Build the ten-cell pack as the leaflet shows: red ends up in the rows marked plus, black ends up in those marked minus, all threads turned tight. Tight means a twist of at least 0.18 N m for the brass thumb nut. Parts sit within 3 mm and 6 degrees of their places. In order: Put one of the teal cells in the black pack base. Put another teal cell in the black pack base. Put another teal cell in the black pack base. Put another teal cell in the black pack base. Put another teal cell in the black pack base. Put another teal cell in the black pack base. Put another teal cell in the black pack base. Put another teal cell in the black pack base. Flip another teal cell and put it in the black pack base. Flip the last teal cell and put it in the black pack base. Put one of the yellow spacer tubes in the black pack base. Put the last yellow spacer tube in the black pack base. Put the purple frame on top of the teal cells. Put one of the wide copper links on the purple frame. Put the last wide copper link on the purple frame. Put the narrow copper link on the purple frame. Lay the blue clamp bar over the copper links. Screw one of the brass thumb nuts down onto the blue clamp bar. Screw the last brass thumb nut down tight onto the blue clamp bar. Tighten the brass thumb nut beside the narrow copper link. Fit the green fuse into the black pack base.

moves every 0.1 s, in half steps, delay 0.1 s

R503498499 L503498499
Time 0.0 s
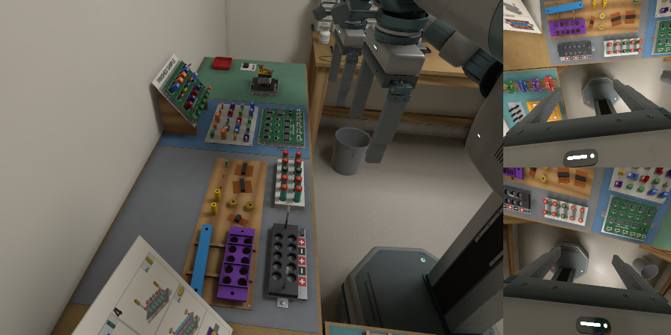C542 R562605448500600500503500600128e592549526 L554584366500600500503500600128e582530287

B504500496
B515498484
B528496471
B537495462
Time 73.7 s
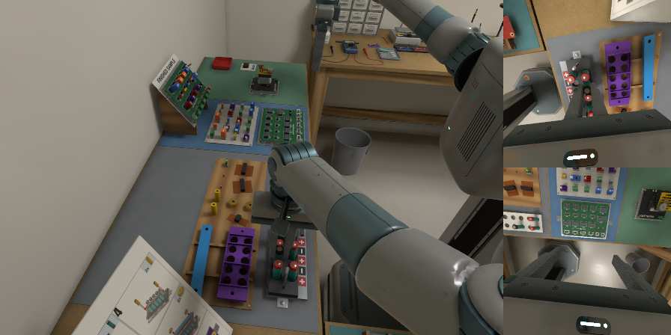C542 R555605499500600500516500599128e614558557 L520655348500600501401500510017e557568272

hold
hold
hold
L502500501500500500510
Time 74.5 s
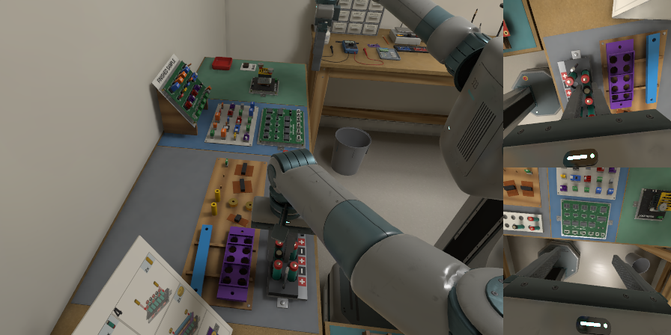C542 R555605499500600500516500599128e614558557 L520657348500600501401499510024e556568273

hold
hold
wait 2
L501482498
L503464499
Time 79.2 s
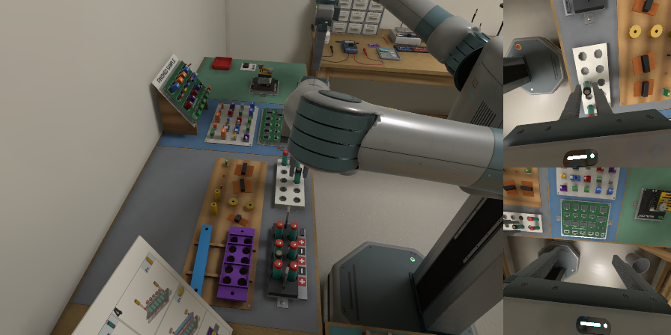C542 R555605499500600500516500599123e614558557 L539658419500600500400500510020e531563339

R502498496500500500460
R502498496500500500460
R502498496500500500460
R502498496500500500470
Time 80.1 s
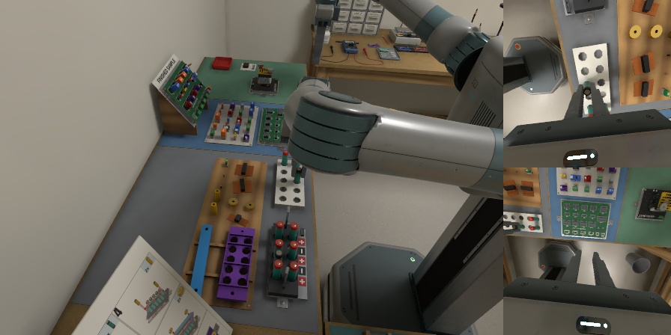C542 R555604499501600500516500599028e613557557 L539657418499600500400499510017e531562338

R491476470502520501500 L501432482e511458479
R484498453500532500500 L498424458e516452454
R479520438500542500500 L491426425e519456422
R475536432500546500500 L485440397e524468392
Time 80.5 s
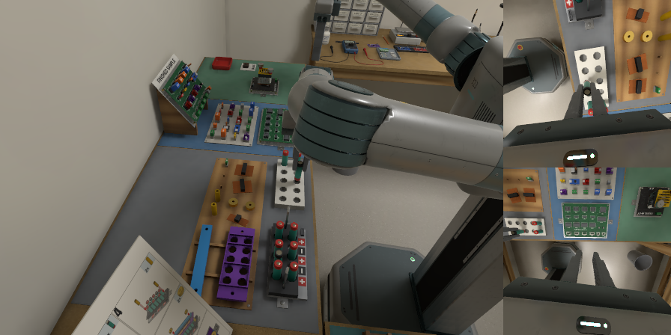C542 R554601496500600500525500597028e610555555 L539649416499600500400499510017e532557335

R474546427500548500500 L483454380e528480376
R474550427500550500500 L483464371e534490373
R474550427499550502500 L484470369e540496371
R474550429499550502500 L484472369498500499500e546500373
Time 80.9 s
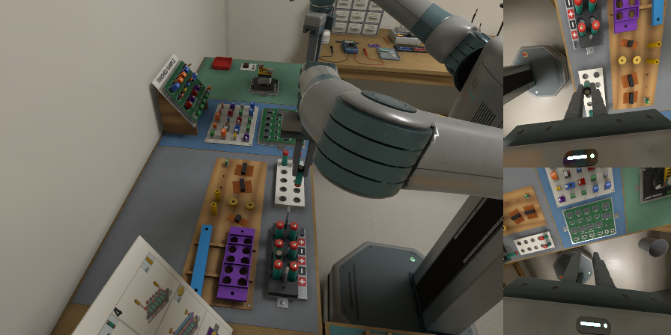C542 R549609483501600500552499585028e600554548 L535640396499600501400499510017e539552310

R474550429499550502500 L484472366e552504374
R474550429500550500500 L484472366e558508377
R473552428500550500500 L483472368e563512379
R473550428500550500500 L483474368e568512387
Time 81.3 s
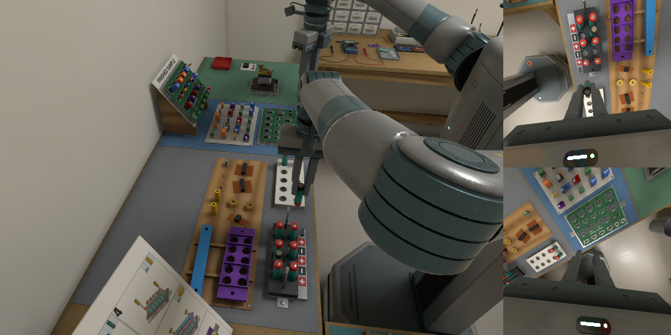C542 R545616474500600500572500570028e593554543 L533636378500600501400500510017e545552294

R474550429499550502500 L483478371e570514395
R474550429499548502500 L486494379
R476550430499548502500 L488520396
R474550431499548502500 L492548423
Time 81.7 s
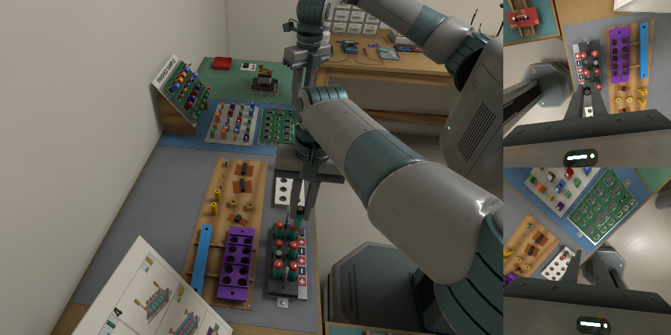C542 R540626461501600500590499544028e581556533 L530633354500600501400500510017e559556273

R474552431499550502500e446512444 L493568453
R473552433499550502500 L498572478
R475552432500550500500 L502564492
R476554435499548502500 L504546497
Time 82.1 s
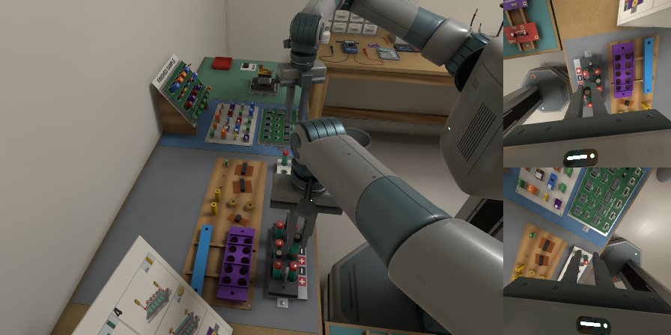C542 R536633451500600501598500521028e574557526 L528642346500600500400500510017e561562269

R479562438499544502500 L502524501
R483564452499536502500
R489562469
R495548484499512502500
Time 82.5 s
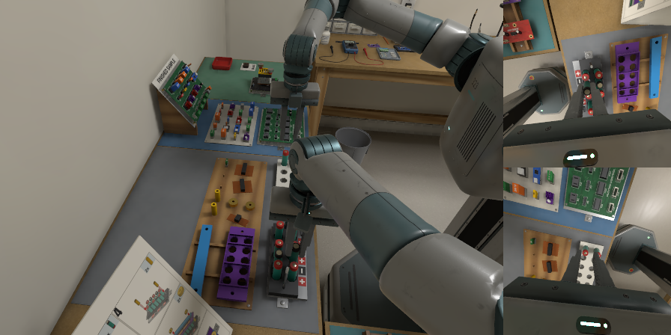C542 R531645440500600501600500494028e565563515 L528649346500600500400500510017e561565269

hold
hold
hold
hold
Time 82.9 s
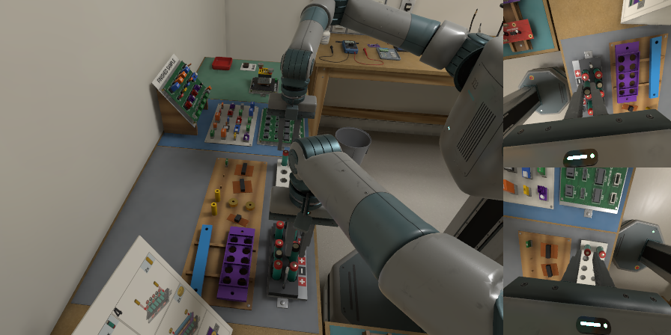C542 R531649438500600500600500491028e564565514 L528648346500600500400500510017e561565269

hold
R501500503
R502500505 L503498504
L502498505
R502498505
R503498504 L503496504
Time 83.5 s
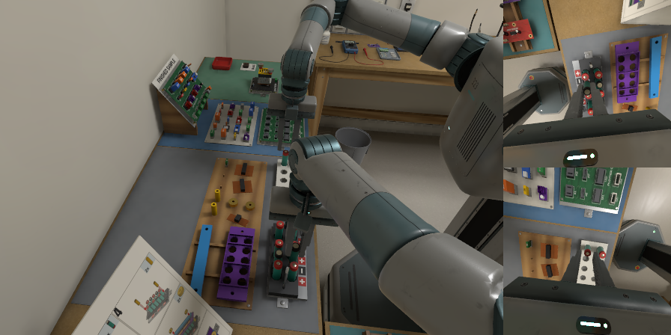C542 R531650439500600500600500491028e564565515 L528649346500600500400500510017e561565269

hold
hold
hold
R504514502 L502506501
R505532503e494516494 L503516499
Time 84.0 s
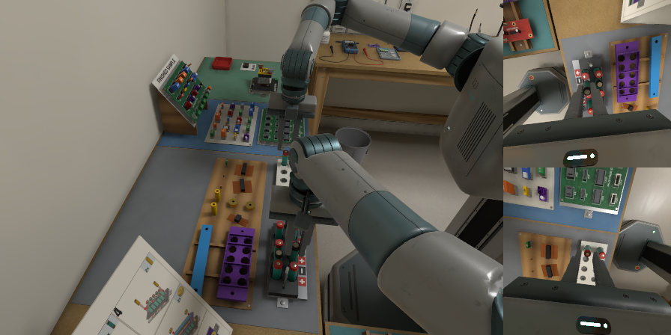C542 R531650439500600500600500491028e565565515 L528648346500600500400500510017e560565269

R505546503 L503528499
R504546502 L504536500
R504532502 L504538502e489516508
R501516503500500500500 L504534502e490508510
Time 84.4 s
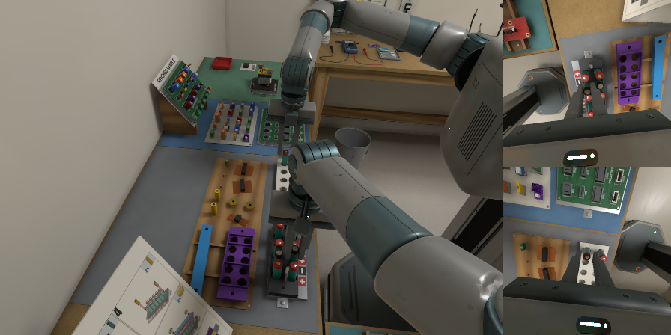C542 R531656439500600500600500491028e564569515 L529653346500600500400500510017e560567269

L504522502e493508505
Le496506503
hold
hold
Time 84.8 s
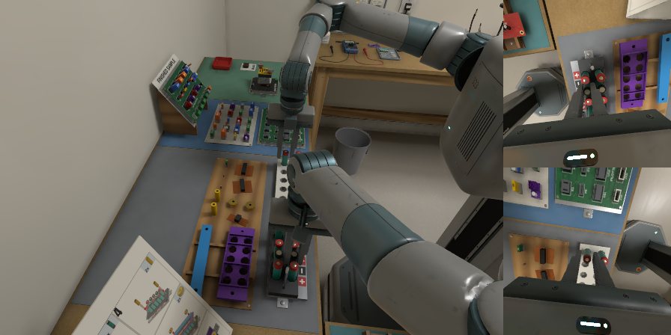C542 R531658439500600500600500491028e564569515 L529657346500600500400500510017e559568270

hold
hold
R504498502498500499480 L502500501500500500510
L502500501500500500507
hold
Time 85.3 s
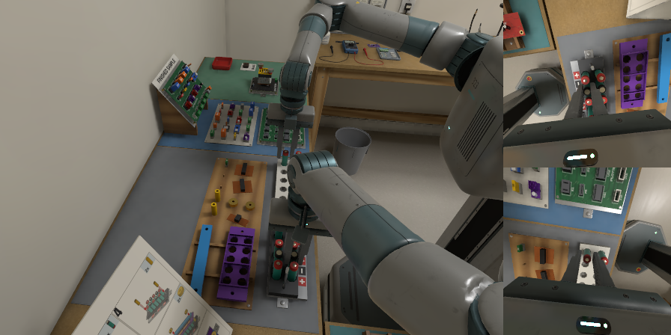C542 R531658439500600500600500491017e564569515 L529657346500600500400500510027e559568270

R502500501500500500500
hold
hold
hold
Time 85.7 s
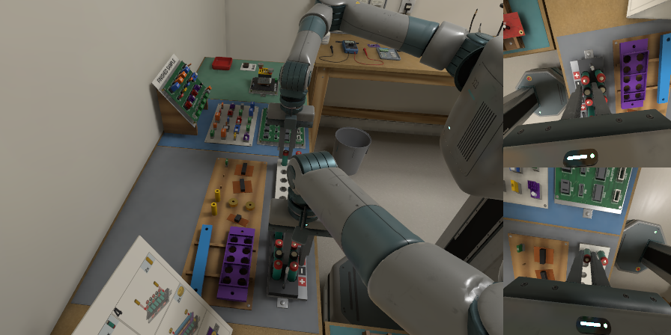C542 R531658439501600500600499491017e564569515 L529657346500600500400500510024e559568270

R502482501 L502480501500500500504
R502462501 L502460501
R502430501 L502430501
R503406499 L504410505503500499500
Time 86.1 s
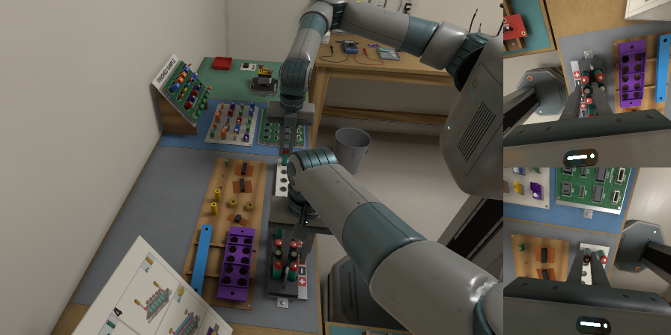C542 R531655439501600500600499491017e564568515 L528654346500600500400500510028e560567269

R505392491490500501500 L505402516513500498500e520466488
R505394482478500502500 L506408531524500497500e528476478
R506416472466500504500 L509430543536500497500e531498471
R506444464457500504500 L508450552544500494500e536514463
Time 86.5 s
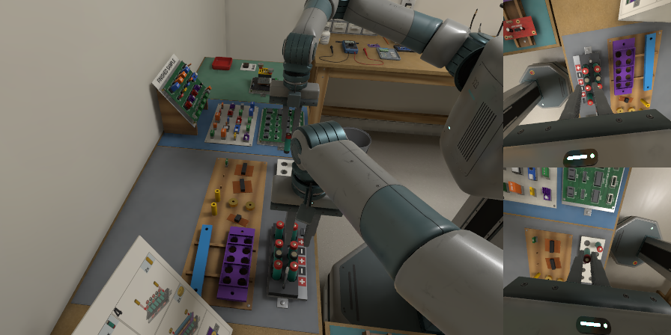C542 R531639437500600494600500491017e567561517 L529639349501600508400500510028e563562267

R506464460452500506500 L511466556548500494500
R507474458448500504500e536550560 L508472557550500495500
R507474458447500506500 L509472555550500495500
R508474459447500506500 L509472555552498496500
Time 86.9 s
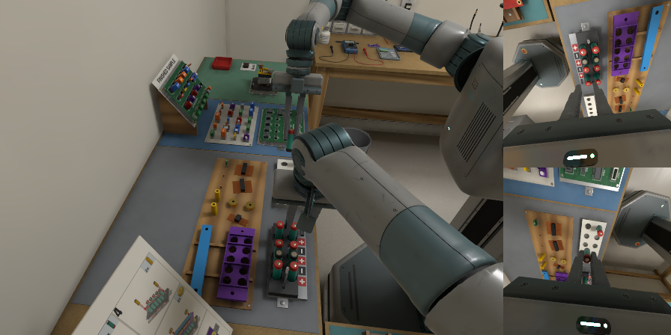C542 R532632430497593464600500491017e574567529 L530633359504593537400500510028e570566260

R509472457447500506500 L510470553553498494500
R508472459448500504500 L510470553553500494500
R507470461450500505500 L510468553550500495500
R506470460449500506500 L508468552550500495500
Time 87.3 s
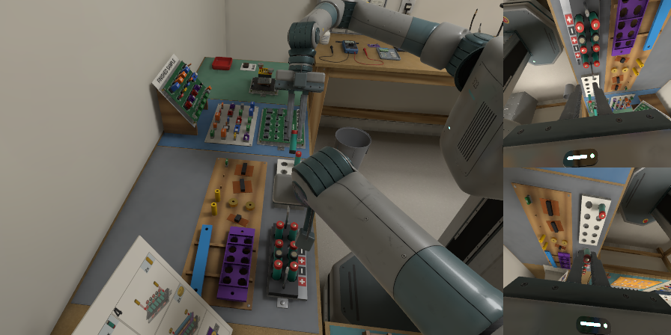C542 R533628423495579439600499491017e580577537 L532629367506578562400500510028e575573255

R507470461449500506500 L510468553550500495500
R507468461447500506500 L509466550550500495500
R508468464447500506500 L509466550550500495500
R507468465447502506500 L509466550550500495500
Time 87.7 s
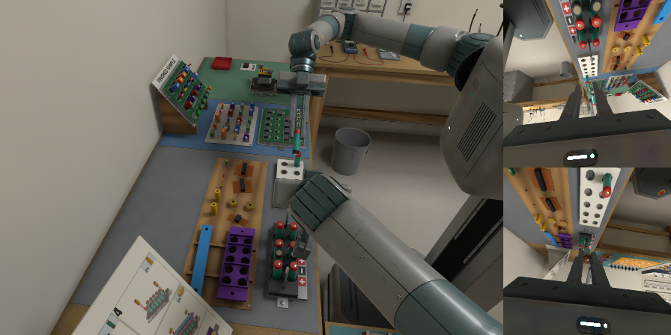C542 R534623416493559419600500491017e585590542 L533624375508558581400500510028e578580253

R507468465447502506500 L508464548553500494500
R508466464448500504500e526596503 L508464548553500494500
R510466465448500504500 L508464545553498494500
R509466466449500506500 L508464545550498495500
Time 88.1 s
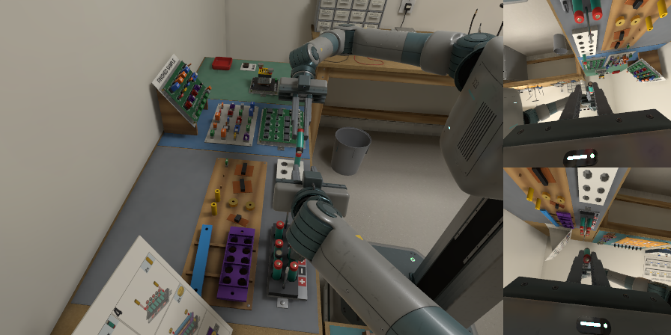C542 R535619411492536407600500491017e589601543 L534619382510535593401500510028e579586252

R508468468452500506500 L508466541548498496500
R508468473454500505500 L507468538543500496500e487558516
R507474479461500504500 L506474531536500497500e486552517
R506480485471500503500 L506478523529500497500e487540516
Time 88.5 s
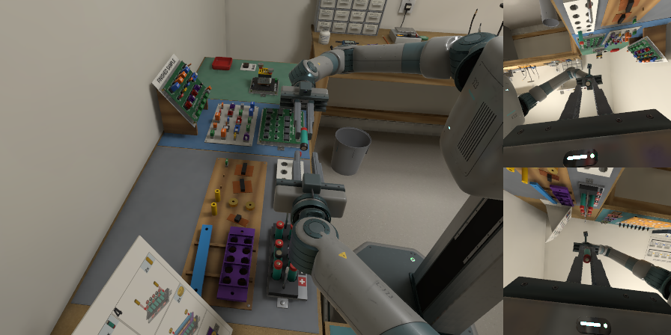C542 R536613405491508401600500491017e593623539 L535613389510508599400500510028e578597254

R502486492483500502500 Le492526511
R502490496490500501500
hold
L504498502
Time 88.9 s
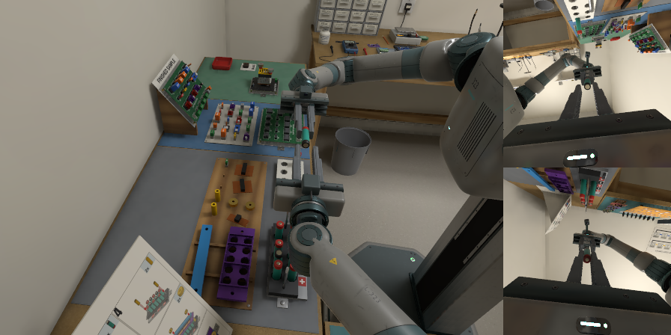C542 R536612404491500400600500491017e594628537 L535612391510500600400500510028e577600255

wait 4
R504498500
hold
hold
hold
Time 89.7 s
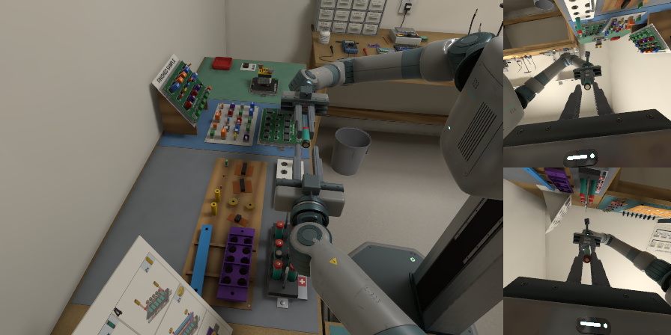C542 R536612404491500400600500491017e594629536 L535612391510500600400500510028e577600255

L503496511
L505496521
L507494533
L509496539
L507494538502500501500
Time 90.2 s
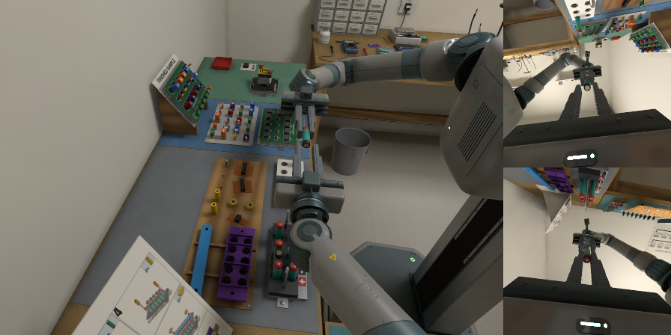C542 R536612404491500400600500491017e594629537 L535611394510500600400500510028e575601257

L508496532
L505496521
hold
hold
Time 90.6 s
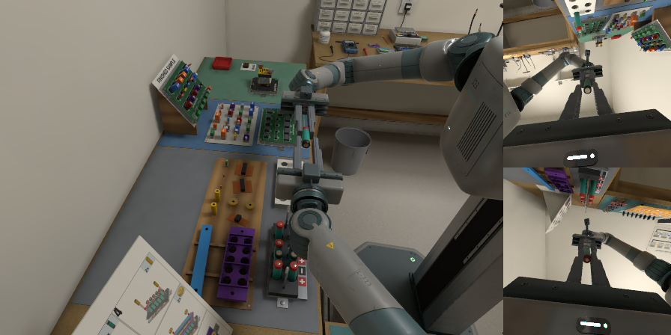C542 R536612404491500400600500491017e594629537 L536611399510500600400500510028e572602259

L504498502
hold
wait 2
L502498501500500500480
hold
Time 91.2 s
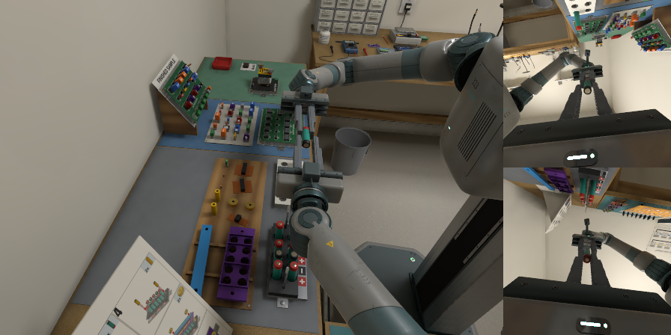C542 R536612404491500400600500491017e594629537 L536611399510500600400500510023e572602259

hold
hold
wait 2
R502498501500502500511
hold
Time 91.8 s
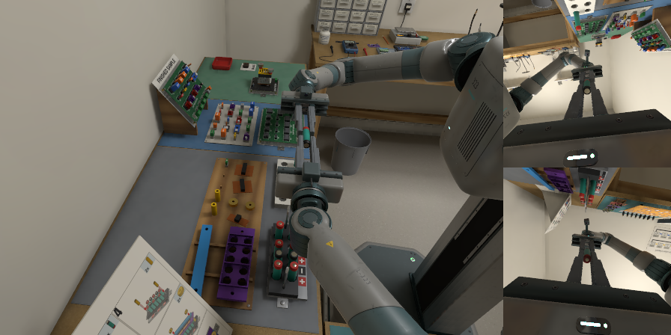C542 R536612404491500400600500491017e594629536 L536611399509500600400500509017e572602259

hold
hold
R504502502504500500500 L503500499496500500500
R503504506510500499500 L500502496490500501500
